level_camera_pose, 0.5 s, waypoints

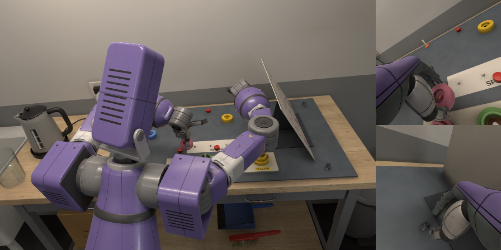R 225 787 1067, 0 100 0, 84 -1 54, 24, tips 15 27 124, 24 66 125, 6 66 125, -10 40 66. L -99 758 903, 1 100 0, 22 0 -98, 46, tips 15 -17 124, 24 -78 125, 7 -78 125, -10 -43 56. Base. Camera 855, -7 59 80, 99 12 0
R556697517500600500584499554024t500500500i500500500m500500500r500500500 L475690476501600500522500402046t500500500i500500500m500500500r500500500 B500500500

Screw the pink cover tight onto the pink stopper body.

R556697517501600500584499554024i500499500 L464685461500600500553500415031t501482497i499509499m500510498r500501500
